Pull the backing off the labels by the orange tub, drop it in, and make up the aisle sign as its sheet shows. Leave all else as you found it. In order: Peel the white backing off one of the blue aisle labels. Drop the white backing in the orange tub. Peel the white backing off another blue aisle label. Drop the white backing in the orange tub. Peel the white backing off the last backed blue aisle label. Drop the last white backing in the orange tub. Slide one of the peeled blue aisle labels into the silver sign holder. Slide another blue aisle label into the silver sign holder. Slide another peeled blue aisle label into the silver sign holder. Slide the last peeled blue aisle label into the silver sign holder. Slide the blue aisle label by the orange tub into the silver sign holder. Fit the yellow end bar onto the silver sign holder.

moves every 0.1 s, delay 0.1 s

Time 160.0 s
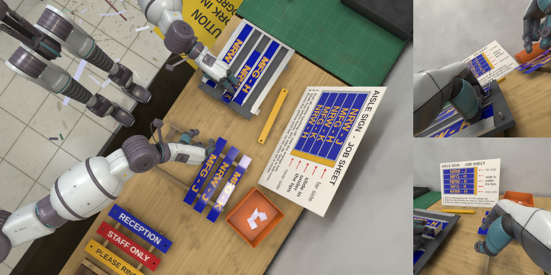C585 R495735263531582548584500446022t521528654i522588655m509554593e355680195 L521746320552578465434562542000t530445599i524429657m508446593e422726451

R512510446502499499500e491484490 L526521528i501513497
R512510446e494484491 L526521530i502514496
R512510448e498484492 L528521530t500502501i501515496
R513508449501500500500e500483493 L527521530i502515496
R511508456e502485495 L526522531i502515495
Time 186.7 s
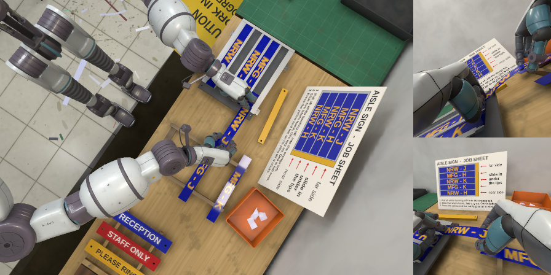C585 R513742268532580550584500446015t521533653i523583655m509554593e373683203 L534745303552578466434562542000t530445600i526436655m508446593e426736427

R512501511 L520522522i500506498e509492517
R512500511 L519522521e510491517
R511499508 L520521521i501512496e509492515
R510498507 L519520519i502515495e507493512
R507499504 L519517518t499501500i503518495e507492511
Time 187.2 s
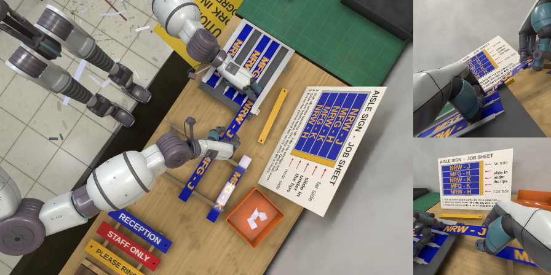C585 R517743273532580550584500446015t521533653i523583655m509554593e378685206 L540746312553578466434563542000t530445600i524430656m508446593e430732436

L516512516i503519494e508492510
L511498510i503520494e512491509
L503485500i503516495e514492504
R503498499500500500500 L490480481i502515495e508501489
R501497499 L479482467i501506497e500510475
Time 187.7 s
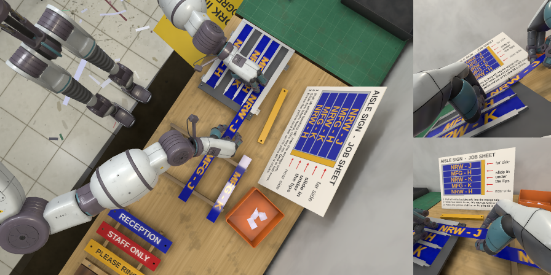C585 R519743274532580550584500446015t521533653i523583655m509554593e379685206 L544742316551580468433560543000t529446600i527444653m508446593e434729438

L476492467i500499500e495513474
L484497477t501498499e495510481
L493499489i500498501e497505490
L498501497e498501497
Li499498501e499499501
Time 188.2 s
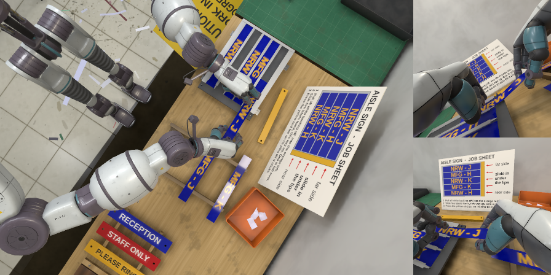C585 R519742273532580550584500446015t521533653i523583655m509554593e378685206 L536738304551580468433560543000t530446600i526442653m508446593e433733429

hold
hold
Li500501500
L500503500
Li500501500
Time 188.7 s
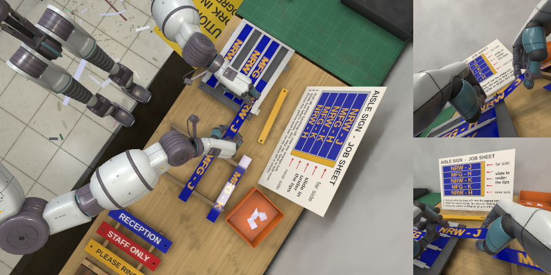C585 R519742274532580550584500446015t521533653i523583655m509554593e378685206 L536738304551580468433560543000t530445600i526440654m508446593e433733429

hold
hold
hold
L496506495500501501500
L493512491
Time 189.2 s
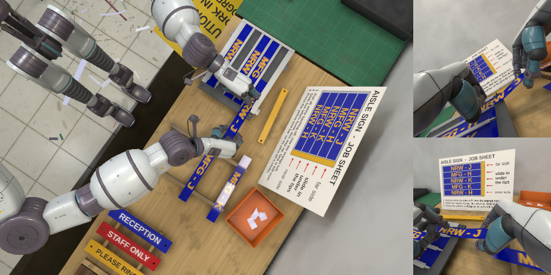C585 R519742274532580550584500446015t521533653i523583655m509554593e378685206 L536739304551580468433560543000t530445600i526441654m508446593e433733429

L495522493
L500529500
R500501501 L507526510
R502502502 L512524518i500501500
R503504502 L519524525i500502499
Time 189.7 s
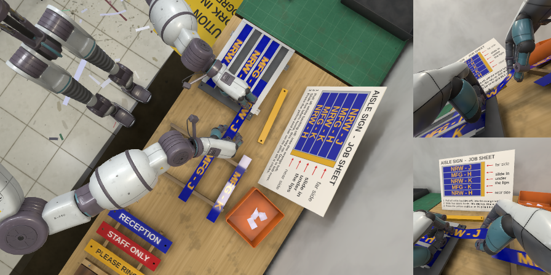C585 R518742274532580550584500446015t521533653i523583655m509554593e378685206 L534745302551579466433561543000t530445600i525438654m508446593e429735428

L524522528i501505499
R505501500 L526521530i501507498
L524521529i501508498
L525521530i501511497
L526521530i501513496
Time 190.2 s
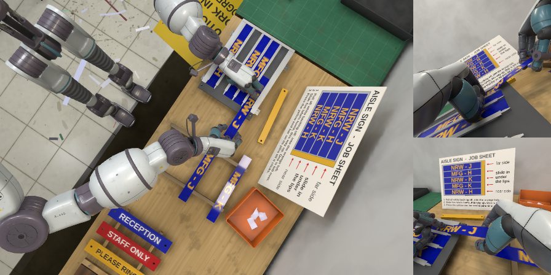C585 R518743274532580551584500446015t521533653i523583655m509554593e379686206 L542746315551578465434562543000t530445599i525429657m508446593e431729439

R505500500500500500500 L526521529i501514496e510487517
L525520528i501516495e510487517
L525521529i502516495e509487516
L525522530i503517495e508488515
L526521530i503518494e508487515
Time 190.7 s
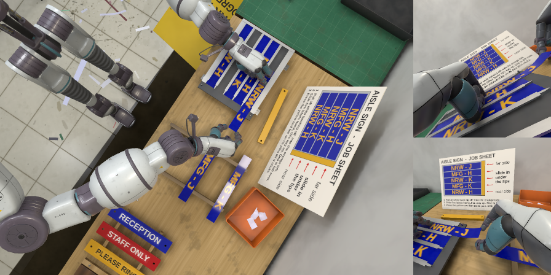C585 R518743274532580551584500446015t521533653i523583655m509554593e379686206 L550745328552578465435562543000t530445600i524431656m508446593e436722449

L525522530i503519494e508487514
L523522529i503520493e508487513
L523522529i503521493e508487513
L523520529i504521492e508486513
L519516525i504523491e509486512
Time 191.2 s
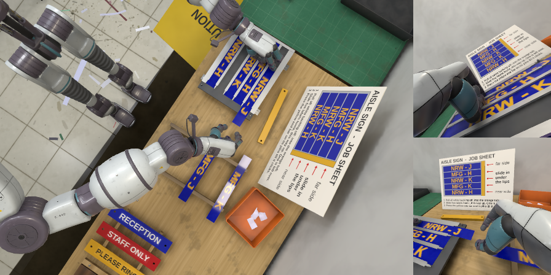C585 R518743274532580551584500446015t521533653i523583655m509554593e379686206 L559745341552578465435563543000t530445600i525433656m508446593e439714457

L512502515i504524491e510485511
L502487501i500523491e511486508
L490484482i502523490e506498496
L477486464i504516492e500513483
L469494455i500502499e494523474
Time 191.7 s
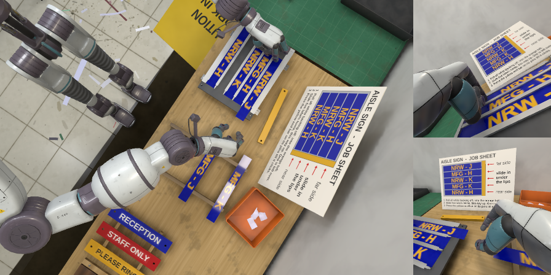C585 R520742275532580550584500446015t521533653i523583655m509554593e379685206 L560740341550580467433560543000t530447600i527448651m508446593e442712458

L467499453i499497501e491527470
L469498453i499494503e490527467
L469502454i499496502e489526466
L470501455e489526464
L470500457i500498501e489523465
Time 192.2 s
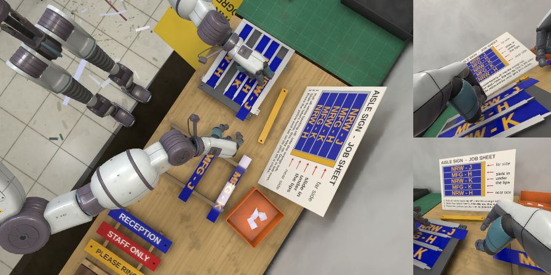C585 R519742274532580550584500446015t521533653i523583655m509554593e379685206 L545738317550580468433560543000t530446600i526441653m508446593e438726440

L476502466e490518472
L484500476e493511481
L492502489
hold
hold
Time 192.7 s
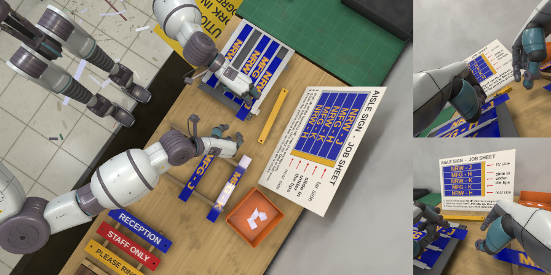C585 R519742274532580550584500446015t521533653i523583655m509554593e379685206 L536738304550580468433560543000t530445600i526440654m508446593e435731431

hold
hold
L499502500
R498501497t500496500i500503500 L497505497
R494501491t500494500i499505500 L495510492500500499500
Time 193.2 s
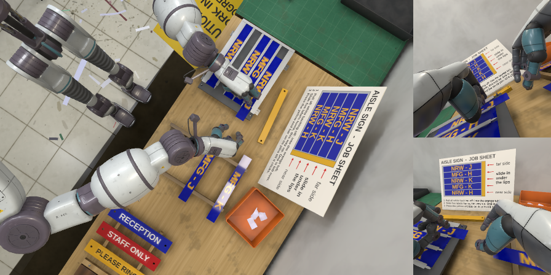C585 R519743274532580550584500446015t521533653i523583655m509554593e378685206 L536738304550580468433560543000t530445600i526440654m508446593e435731431

R490499485t500495500 L494518491
R487496481e485491487 L497527495
R486488478t500499500i500501500e484484484 L503529504
R486479474t500497500i500503500e482478481 L509523514
R490480467e482477482 L515525522501499501500
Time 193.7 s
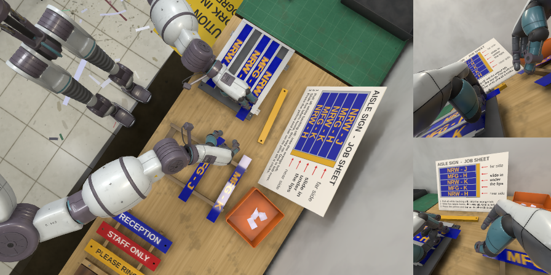C585 R513738265533580550584500446023t521528653i522588655m509554593e371679199 L534745302552579466434562543000t530445600i526438655m508446593e430734429

R498494457501499501500t500498500e484479484 L521524527i500504499
R504506450e488481487 L524522528i500507498
R507510447501499500500e492481489 L527521530i500510497
R507510448500498500500 L526521530i500511497
R507510447 L526522529i501511497
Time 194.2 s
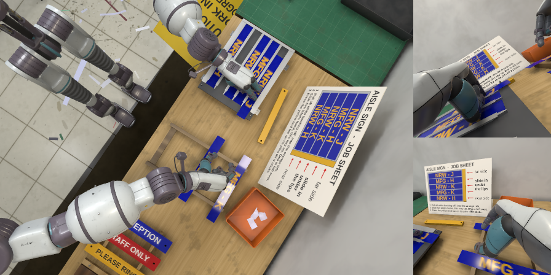C585 R511737242532579552585500447027t521525653i522591655m509554593e365669193 L541745314552578465435563542000t530445599i525430656m508446593e432729439

R507510448500499500500 L526522529i502513496
R507511449501499500500 L526522530i502514496
R507509456e506483495 L527522531i502516495
R507505468e505488497 L526522531t499502501i503517495
R506504482499500500500e502494499 L526523531t499501500i503518494
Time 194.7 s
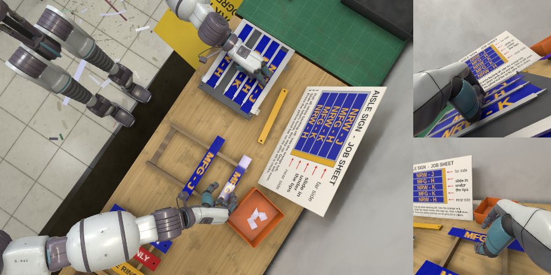C585 R513742218531579553586501449027t521525653i522591655m509554593e367661191 L550745327552578465435563542000t530445600i524431656m508446593e435722449

L526523532503498503500i503519494
L526524531i503520493
R504500500 L525524532i503521492
R504500500 L524523532t501500500i503522492
L524522531e510484514
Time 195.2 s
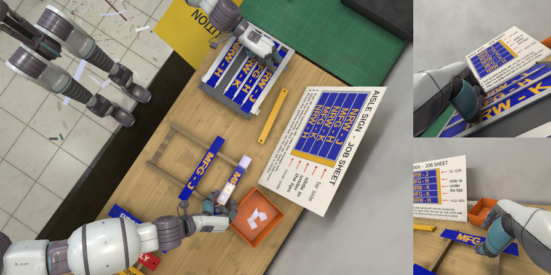C585 R513743214531579553586500449027t521525653i522591655m509554593e368661191 L559745340552578465435563542000t529446600i525434656m508446593e439715457

L518511523i502523491
L510495511i495524490
L499486493i500525490
L484485472i505519491
L472488458t500498499i502510495
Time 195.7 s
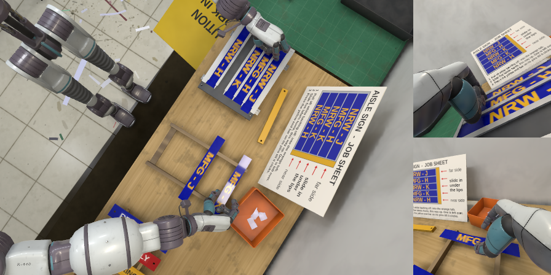C585 R515743215531579553586500449027t521525653i522591655m509554593e368660190 L562741344551579467433561542000t530448601i527447651m508446593e443710460

L466496453i499500500e494523473
L467500452i498492503
L469501453i499492503
L469502454
L469501454i500498501
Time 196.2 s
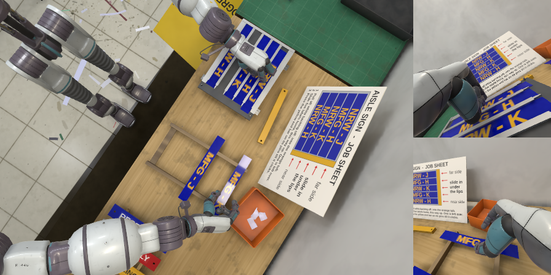C585 R514742215531579553586500449027t521525653i522591655m509554593e368660191 L546739320551580467433561543000t530447600i526442653m508446593e439724443

L472500459e492520469
L479501470
L487502483
hold
hold
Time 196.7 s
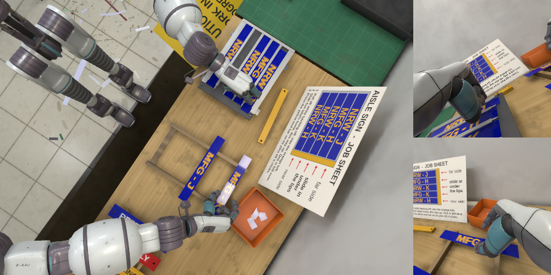C585 R514742214531579553586500449027t521525653i522591655m509554593e367660191 L536738304551580468433560543000t530446600i526440654m508446593e436730432

L500503501
hold
hold
hold
R499503501
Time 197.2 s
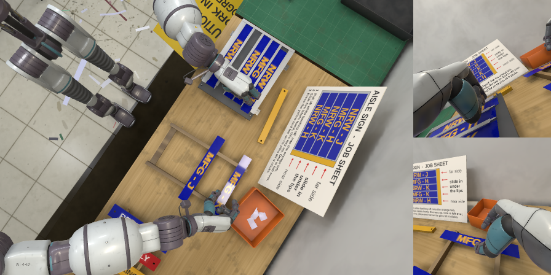C585 R514742215531579553586500449027t521525653i522591655m509554593e367660191 L536738304551580468433560543000t530446600i526440654m508446593e436730432

hold
hold
hold
L495502494
L491503487
L487505481
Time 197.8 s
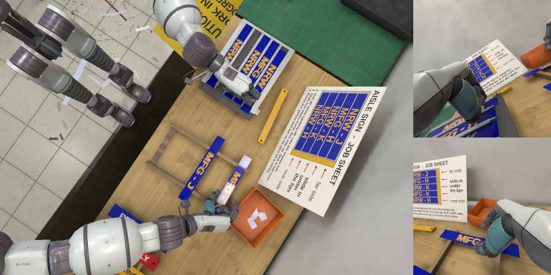C585 R514743215531579553586500449027t521525653i522591655m509554593e367660191 L535739302551580467433560543000t530446600i526440654m508446593e435732430

L487507480
L491511487
L496514495
L499515501
L499513502e497500503
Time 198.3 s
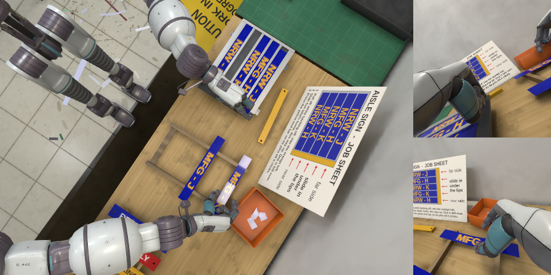C585 R514743215531579553586500449027t521525653i522591655m509554593e367660191 L531743296551580468433560543000t530446600i526440654m508446593e432735425

L498511501e498500503
L499513501e497501502
L501512502i500502499e497501501
L504512504i500504499e499500503
L507511506i500505498e501499504
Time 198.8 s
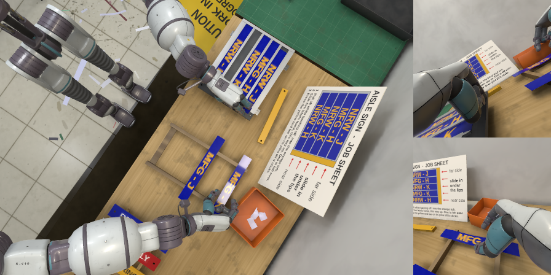C585 R513743215531579553586500449027t521525653i522591655m509554593e367660191 L530745297551579467433561542000t530446600i525436655m508446593e430735426

L508511509i500506498e502498506
L509511510i501505498e502497507
L510510511i501507498e503496507
L511511512i501508498e503497507
L508510508i501510497e502498504
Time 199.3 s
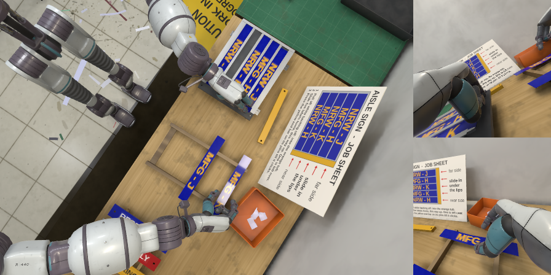C585 R513743215531579553586500449027t521525653i522591655m509554593e367661191 L532745299551579466433561542000t530445600i525433656m508446593e431734428

L507510506i501511496e501499502
Li502513496e500499501
Li502513496
hold
L504510506i502514495
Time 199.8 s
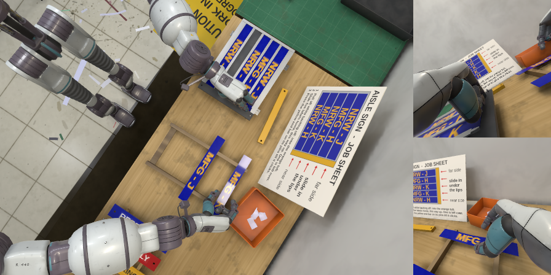C585 R513743215531579553586500449027t521525653i522591655m509554593e367661191 L533745300551579466434562542000t530445600i525436655m508446593e432733429

L503503503i502515494
L502495499502500501500i503516494
L502488488503504502500i503516494
L503483476503509502500
L507484464503513502500i500501500
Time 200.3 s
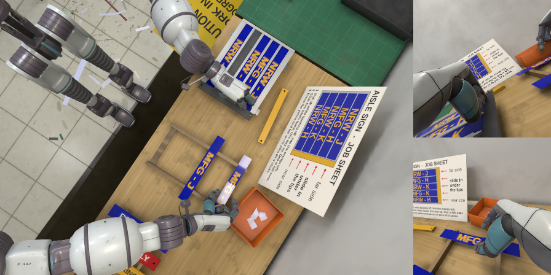C585 R514743215531579553586500449027t521525653i522591655m509554593e368660191 L533742298549580466434559546000t530446600i527446652m508446593e440730429

L509492457503517503500i499498501
L511497455504519504500i499498501
L513497456504519504500i499497501
L513498456503519504500
L511500456503519504500e550463473
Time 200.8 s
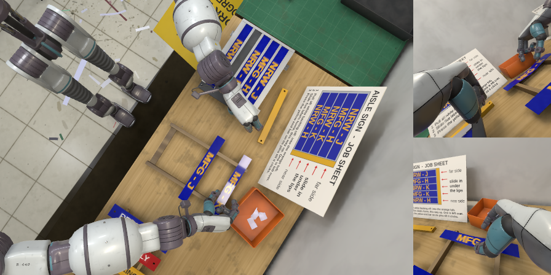C585 R514743215531579553586500449027t521525653i522591655m509554593e367660191 L538738274534584459448553567000t530446600i526440654m508446593e469713420

L503509456502515503500
R500502500 L493518457501510503500
R502505504500500499500 L488524466500505502500
R504508509499500498500 L489522477
R506515515499500497500 L493523489500501500500
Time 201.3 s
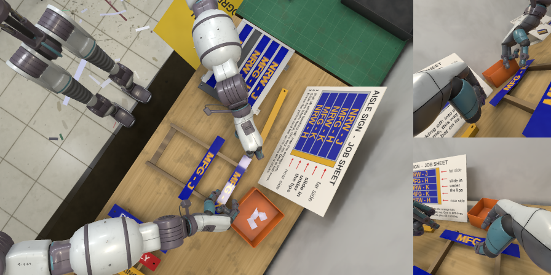C585 R515744216532579552586499449027t521525653i522591655m509554593e368662191 L537744254523587456460550577000t530446600i526440654m508446593e477710405

R508518517498501497500 L497520496
R507519513 L500517499
R504517506 L500515500
R501514502500500499500 L500509500
R499513503
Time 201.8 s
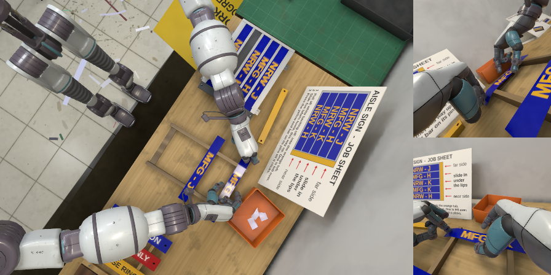C585 R518752221535579550586495449027t521525653i522591655m509554593e370670195 L536753252523587456460550577000t530446600i526440654m508446593e475712403

R499510502
R499507500
R499505500
hold
hold
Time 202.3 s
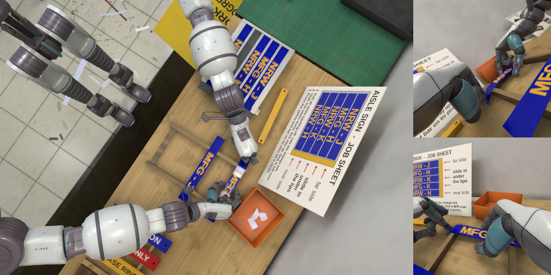C585 R517755222535579551586495449026t522526653i522591655m509554593e370672195 L536753252523587456460550577000t530446600i526439654m508446593e474713403

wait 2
L501500500i500502500
hold
L501500500i500502499
Rt498498501 Li500502500
hold
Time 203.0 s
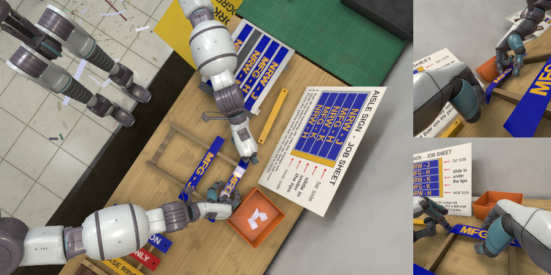C585 R517755222535579551586495449026t522526653i522591655m509554593e370671195 L536753252523587456460550577000t530445600i526441653m508446593e475712403

Li500500501
R500501500t498498500 Li500498501
R500500500t499502500i500497500 Li500499500
Rt499506500i500494500e500498500
Rt500510500i501491500
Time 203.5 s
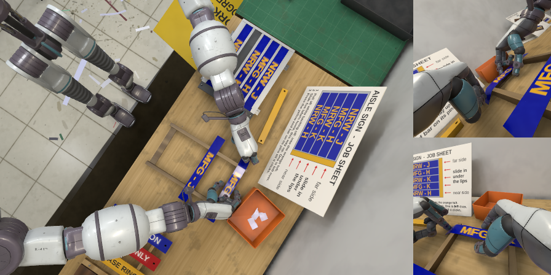C585 R517755222535579551586495449025t522527654i522589655m509554593e370671195 L536753252523587456460550577000t530446600i526441653m508446593e475712403

R500500500 Li500501500
Rt500505500i501494500 Li500502500
Ri500497500 Li500500501
Rt500503499i500496499m500500498
Rt500504499i500496499m500500496
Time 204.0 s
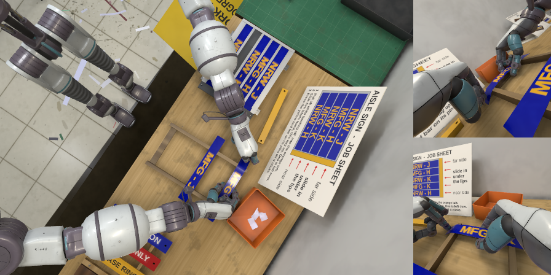C585 R517755222535579551586495449011t522536654i523580655m509554593e370671195 L536753252523587456460550577000t530446600i526440654m508446593e475712403

Rt500502500i500498500m500500501
Rt500502500i500499500m500500501
Ri500498500m500500499
Rt500503499m500500496
hold
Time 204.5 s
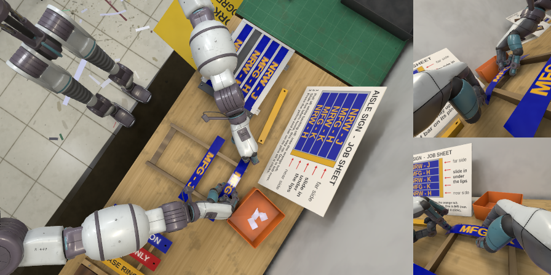C585 R517755222535579551586495449006t522539653i524576655m509554591e370671195 L536753252523587456460550577000t530446600i526441654m508446593e475712403

Rm500500498
Rt499500500
R500500500
R500499500t500499501i500501500m500500501
hold
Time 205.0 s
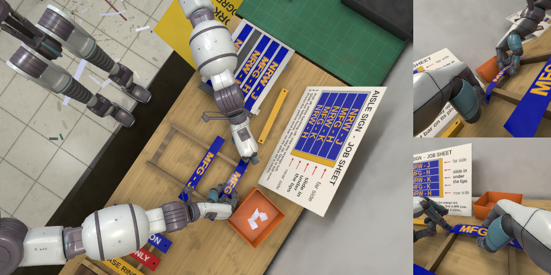C585 R517755222535579551586495449004t521540653i524576655m509554588e370671195 L536753252523587456460550577000t530446600i526441654m508446593e475712403

R500499500i500499500m500500502
Ri500499500
Rt500501500
Rm500500501 L500498501
L502492503
